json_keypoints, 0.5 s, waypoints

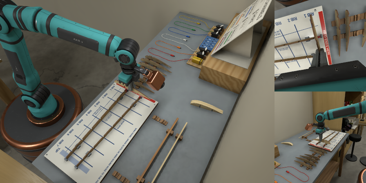R 734 -7 82, 0 0 -100, 32 95 0, 3. Camera 953 -602 823, -19 60 -77, 97 26 -4
{"arm": {"points": [733.8, -7.5, 201.9, 730.0, -17.9, 81.9, 737.5, 3.8, 82.0]}}

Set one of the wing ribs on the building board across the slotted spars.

{"arm": {"points": [730.3, -19.2, 183.4, 727.0, -29.0, 63.4, 733.5, -10.1, 63.4]}}
